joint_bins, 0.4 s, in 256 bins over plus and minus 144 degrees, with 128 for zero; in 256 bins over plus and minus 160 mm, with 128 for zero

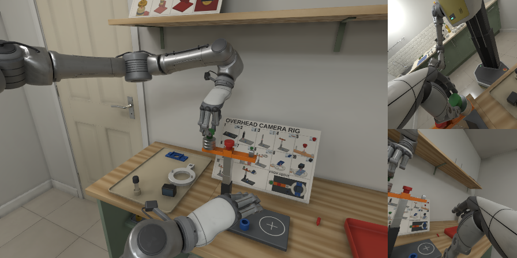R joints 32 17 -50 84 -28 -21 87, 710 77 223, 46 59 -66, 75 14 64, 104, tips 9 -10 133, 25 112 135, 6 113 135, -11 113 131. L joints 65 57 -46 72 117 -101 -87, 657 335 337, 0 -2 -100, 48 88 -1, 28, tips 15 -28 134, 26 -72 136, 7 -72 135, -12 -47 60. Torso joints 861. Base. Camera 640 -344 624, -5 92 -38, 100 5 -1

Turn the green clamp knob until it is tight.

128 128 128 128 128 128 128 255 128 128 128 128 128 128 128 128 128 128 128 128 122 138 128 143 125 152 158 79 127 131 128 128 125 128 128 125 128 128 128 128 128 128 128 128
